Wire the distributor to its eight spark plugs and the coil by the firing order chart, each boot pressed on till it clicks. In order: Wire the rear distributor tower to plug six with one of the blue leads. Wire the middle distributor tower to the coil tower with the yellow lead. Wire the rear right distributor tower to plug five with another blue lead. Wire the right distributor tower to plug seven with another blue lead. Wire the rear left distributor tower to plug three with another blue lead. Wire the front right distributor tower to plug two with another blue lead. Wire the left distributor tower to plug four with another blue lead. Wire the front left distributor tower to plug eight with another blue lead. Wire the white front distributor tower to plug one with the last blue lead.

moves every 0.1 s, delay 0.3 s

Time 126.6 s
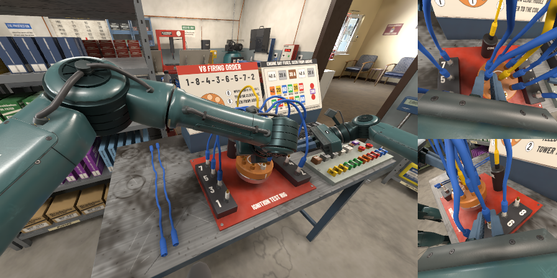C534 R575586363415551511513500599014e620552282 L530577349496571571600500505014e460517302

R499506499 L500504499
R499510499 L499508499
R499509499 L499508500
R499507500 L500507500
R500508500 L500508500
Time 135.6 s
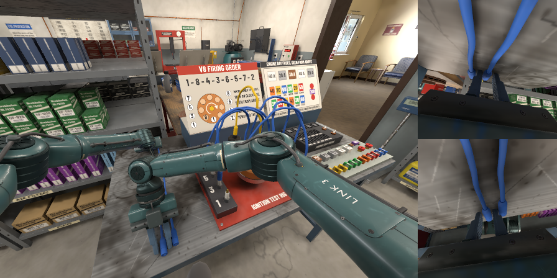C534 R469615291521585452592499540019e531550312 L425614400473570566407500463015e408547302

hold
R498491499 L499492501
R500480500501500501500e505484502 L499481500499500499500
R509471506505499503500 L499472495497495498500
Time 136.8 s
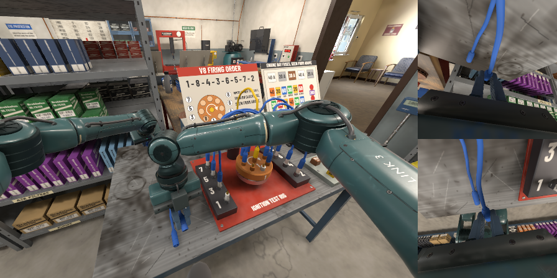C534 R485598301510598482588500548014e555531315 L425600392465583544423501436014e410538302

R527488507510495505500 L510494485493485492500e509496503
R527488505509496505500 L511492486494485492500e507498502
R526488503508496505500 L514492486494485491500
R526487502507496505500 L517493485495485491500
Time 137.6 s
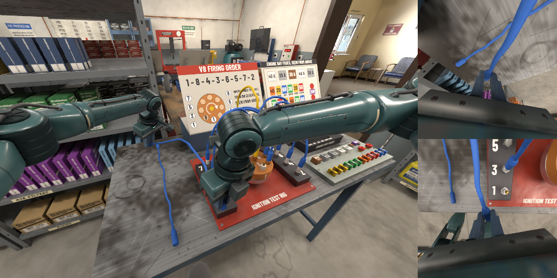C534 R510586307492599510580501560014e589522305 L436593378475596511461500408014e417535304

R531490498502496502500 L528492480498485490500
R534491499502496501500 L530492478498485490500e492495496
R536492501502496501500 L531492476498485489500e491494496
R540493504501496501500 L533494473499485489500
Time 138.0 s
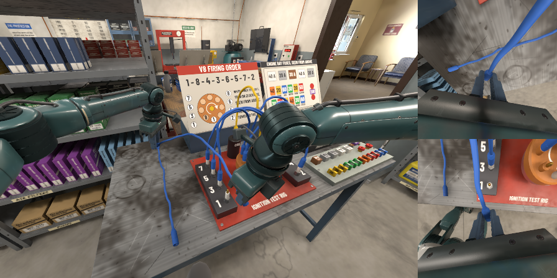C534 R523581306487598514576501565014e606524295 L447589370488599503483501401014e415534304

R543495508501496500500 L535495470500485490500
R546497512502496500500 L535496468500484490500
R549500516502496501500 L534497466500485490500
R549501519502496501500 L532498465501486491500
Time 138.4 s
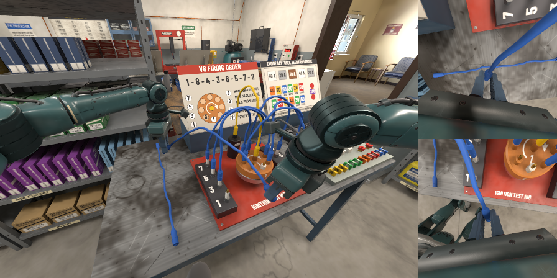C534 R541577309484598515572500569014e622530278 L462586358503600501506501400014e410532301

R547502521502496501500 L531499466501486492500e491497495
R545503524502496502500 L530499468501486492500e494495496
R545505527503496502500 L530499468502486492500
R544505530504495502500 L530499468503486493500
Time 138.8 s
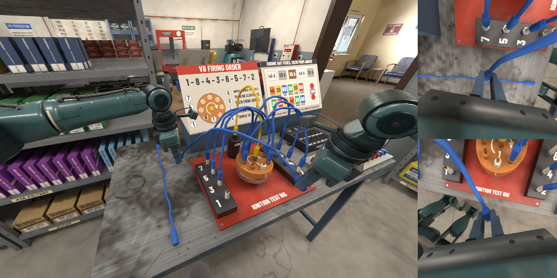C534 R562578317481597517567500574014e631538261 L476585343516599505529500404014e405532299

R541505532504495503500 L530498470503487493500
R539505535505495505500 L531498472503486492500
R536505537506495506500 L532497474504485492500
R529505540506494506500 L532495477505485492500
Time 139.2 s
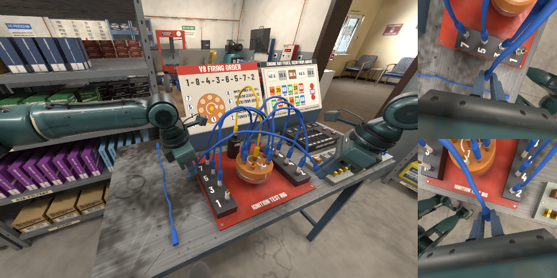C534 R581580330475595519562501579014e632541255 L490584329525596514548501412014e405530298

R523504542507494508500e495495521 L532493481506484492500e523487507
R514503542507494509500 L531491489506484493500
R506501542508494510500 L531489494506485493500
R495501542508493512500 L530487501507485493500
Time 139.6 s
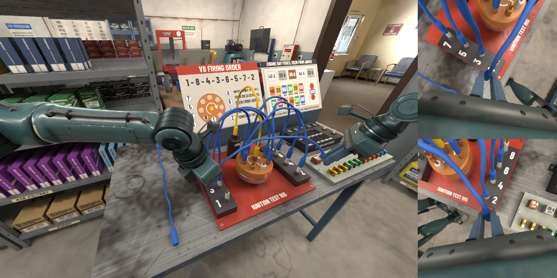C534 R595583347462590523554501584014e631540260 L504582319531591529568500426014e412526301

R486500540508493513500 L529485508508485493500
R478499539508493514500 L528485514509485494500
R472499537508493515500 L526486519509486495500
R465500536507493515500 L526488525509486495500e534492500
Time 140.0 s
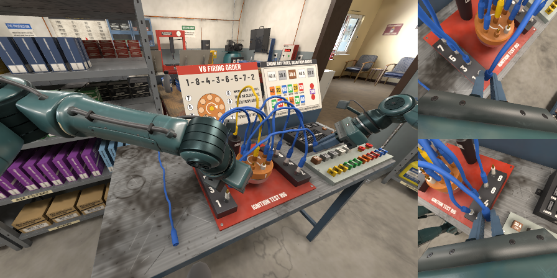C534 R593583365444578527544501590014e625541274 L518576319531584545583500444014e427522304

R461502535506494514500 L526492531508487496500
R461504530505495512500 L522501533507491497500
R464507524504496509500e472519526 L518509532505494498500
R472508516502498505500e479517517 L512513526503496499500
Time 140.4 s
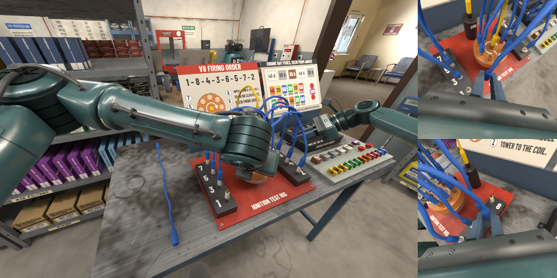C534 R578583381425560527534500594014e614546290 L530571330524575562593500463014e442519305

R482508509 L507513519502498499500
R491504504500500501500 L504509510
hold
hold
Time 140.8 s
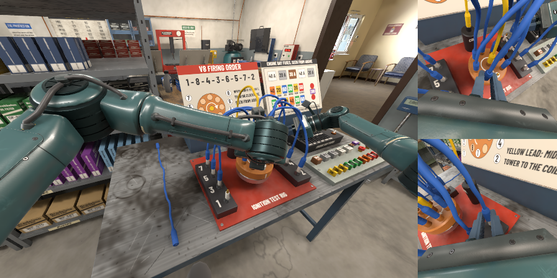C534 R565587388418552526530500595014e604553299 L536576342521571567595500470014e450524306

hold
R499505500 L500504501
R498508500 L500508502
R498508500 L500508501
R499507500 L500506500
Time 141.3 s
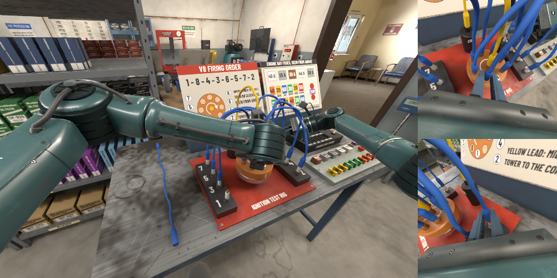C534 R565587388418551525530500595014e604553299 L536577342522571568595500470014e450524306

R500508500501500499500 L500508500
R501510500 L500511500
R500514500 L500513500
R500516501 L500515500
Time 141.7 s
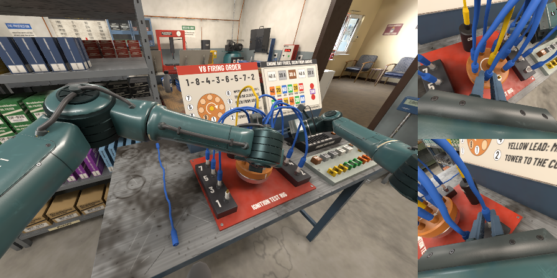C534 R564591388418551526530500595014e603555299 L536580343522571567595500470014e450527307

R500515501498500499500 L500514500
R500513501
R500505500 L500504500e501497499
R500500500 L500500500
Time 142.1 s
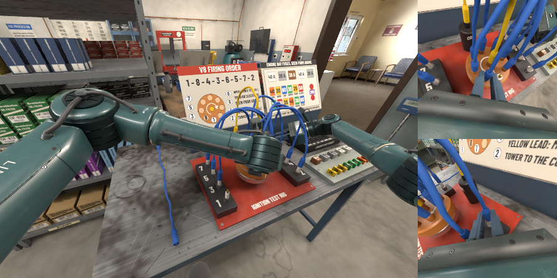C534 R564593389418550527530499595014e603557300 L536583343522569569595500470014e451529308

R500499500 L500499500
hold
hold
hold
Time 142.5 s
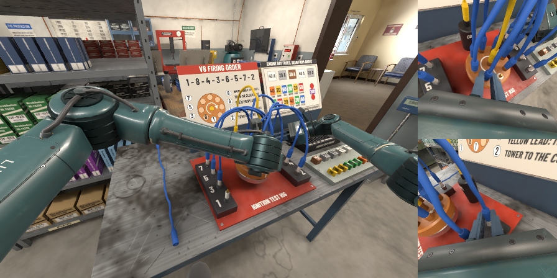C534 R564593388418551526530500595014e603556299 L536583343522570568595500470014e451527307

hold
R500498500
hold
hold
R500498500500500500510 L500499500500500500510
R500498500500500500509 L500499500500500500509
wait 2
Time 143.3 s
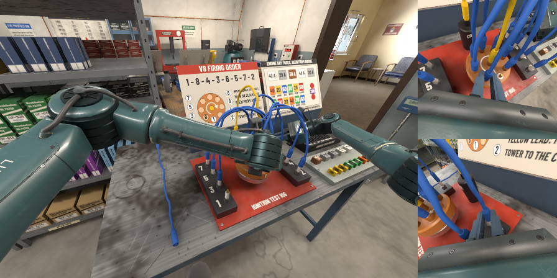C534 R564593388419552526530500595014e603556299 L536583343521571567595500470014e451527307

R505498498 L498496495
R513493495 L495487487
R522486492 L493476479
R529481490 L491469471
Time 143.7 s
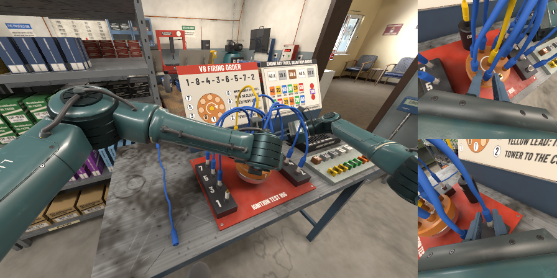C534 R564592388419552526530500595023e604556299 L536582342521571567595500470023e450526307

R532481483500500498500 L487471469499501501500e487478494
R531483472498500494500e529485473 L481478472497504501500e480482495
R527488463496500490500e533483465 L476490478495507502500e469492498
R523493458495500485500e531484461 L470501484493510503500e463502499
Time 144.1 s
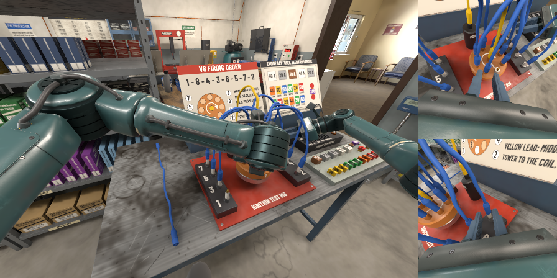C534 R575586385419552526530500595023e610552294 L532571332522571567595500469023e446518305

R518498456494500483500e526486461 L469509490491512504500e459507498
R514501457493501482500 L469513494491512505500e459509497
R511503458493501482500 L469515496492513505500e461512495
R508503459493501482500 L470515499492513505500e463513494
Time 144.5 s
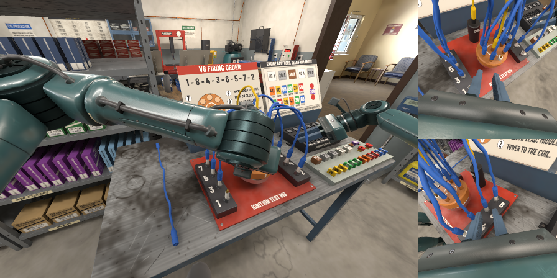C534 R587581368430568523531499595023e623545278 L521568323527577558591500458023e430518304

R504503460493501482500 L471515503492514506500e466514493
R501503459493501483500 L471514506492515506500e469512491
R496504460493502484500 L471513510493515506500
R491503462493503484500 L473510514494516507500
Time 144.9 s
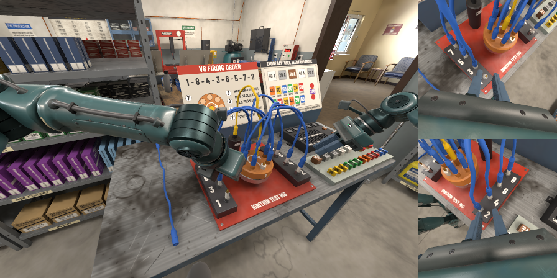C534 R592582350452586517533499594023e630542264 L508574322531585542580500440023e413523301

R484501464493504485500 L475508519495517507500
R478501467493504487500 L478506524496517506500
R471500472494505490500 L481503529496517506500
R464499476495506492500 L482501533497518507500
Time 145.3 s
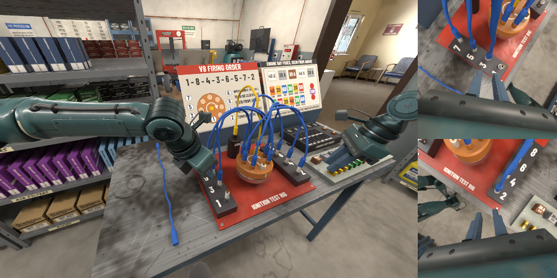C534 R590583332477597510537499593023e632542257 L495579327530592525563500423023e404528297

R460499479496506493500 L483500536498518507500
R457498482496506495500 L484500537498518507500
R455497484496506496500e485491536 L483501537498517508500
R454497486496506496500e481489540 L482504536499517509500
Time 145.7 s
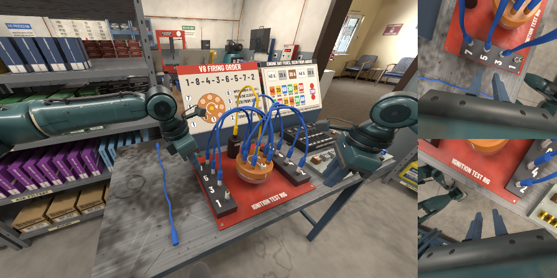C534 R576582320493600505545499590023e630541263 L486580340527596511540500408023e406532299

R457497486496506496500e478488539 L479506533500516510500
R461497486495506495500 L476509530500516511500
R464497486495505494500 L474511527500516511500
R466498487495505495500 L474512524501515512500
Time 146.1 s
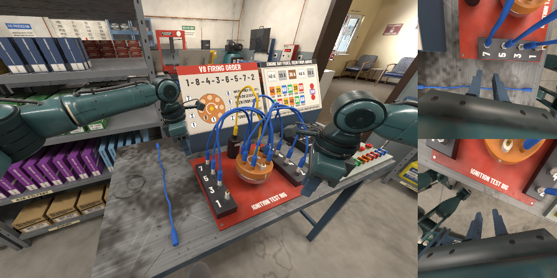C534 R557581313501600500553499585023e622536280 L479582356517599502515499401023e416533304

R468498487495505495500 L473513522502515513500
R470498487495504494500 L473513521503515513500e514500503
R470499488495504494500 L473513520503515512500
R470500488495505495500 L473512519504515512500
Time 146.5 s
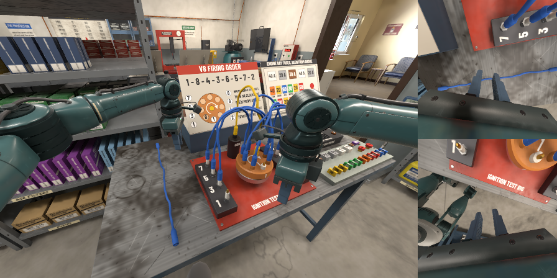C534 R543580307509599494559500581023e611533292 L469586366502600499494499400023e423534306

R470502489495506495500 L474512518504514512500
R471503490494506495500 L476511518505514512500
R471504492494505495500e465496515 L477509517505515511500
R471504493495506496500 L477508517506515510500
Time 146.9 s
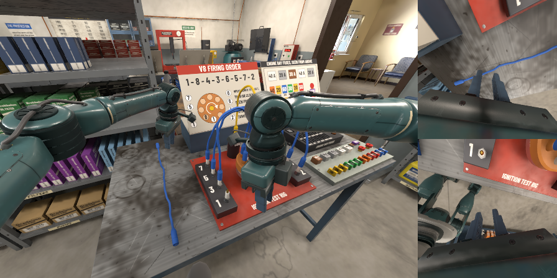C534 R527579301518597485565499576023e591529306 L455592376482598506468500405023e428535307

R470505493496507496500 L479507518507515510500
R469507494495507496500 L481505518507515510500
R468508495495508497500 L482503518507515509500
R467510496496509497500 L484501518507515508500
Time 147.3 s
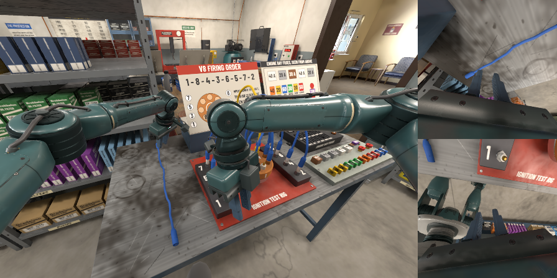C534 R514581297524594476572500569023e575528312 L445596384469593519448500415023e426537307

R467512498496509497500 L486499519507516507500e490498498
R466512499496509498500 L488498519508516507500e489496497
R465514499496510498500 L489498520508516506500
R464518500496510498500 L490498520508516505500
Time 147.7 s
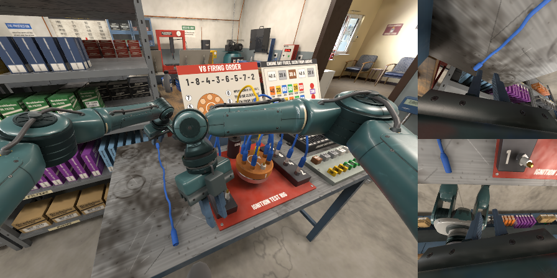C534 R500585294526590466580499560023e560532315 L437597392463585537429500430023e422537306

R466522502497510499500 L491502519508515505500
R468527502498510499500 L493507518508514504500
R476528502498507499500 L496512513506511503500
R486525501499504500500e488512498 L497516508503507501500
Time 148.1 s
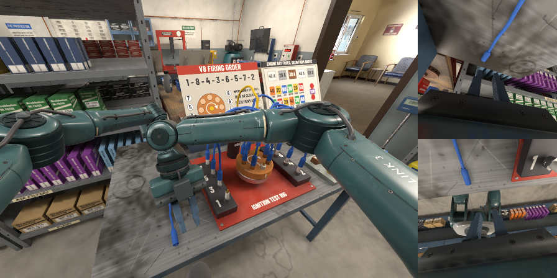C534 R484593294524587457588499547023e545539315 L432597401467577555414500449023e417538305

R494518501500502501500 L499514504502503500500
R498508500
R500502500
hold
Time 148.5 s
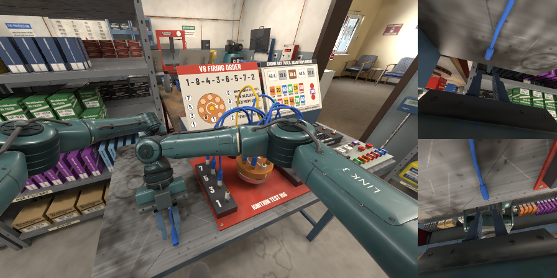C534 R475604294521586452592499539023e539544314 L430602406473571565408500462023e415542304

hold
hold
R501510506 L502512500500501500500
R502520511500499500500 L504523500
R501522508 L504525501499501501500
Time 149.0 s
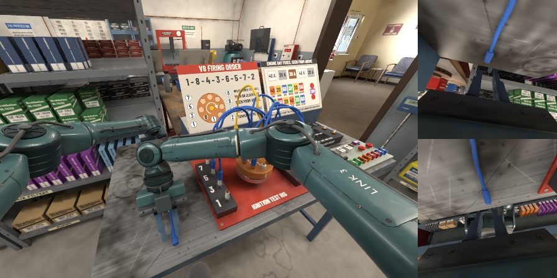C534 R475605294520586453592500538023e539545314 L430603406473571566408500462023e415542304

R501518502 L501518501
R500512500 L500511500
R500508500 L500508499
hold
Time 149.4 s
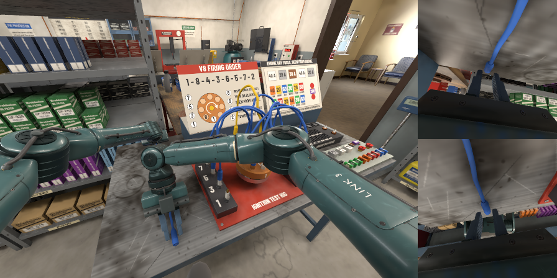C534 R475611297520586452592500539023e538549314 L431610406474571565407500463023e418547305

hold
hold
R500502500500500500477 L500502500500500500477
hold
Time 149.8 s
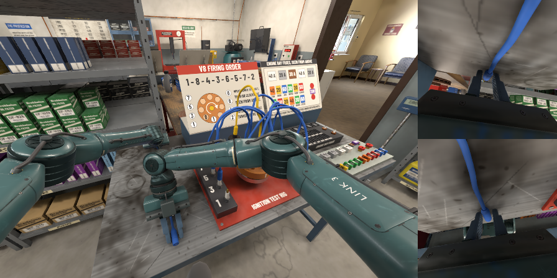C534 R475615297520586453592500539023e538551314 L431614407474571566407500463023e418549305

hold
hold
hold
hold
R498491499 L498492499e498492500
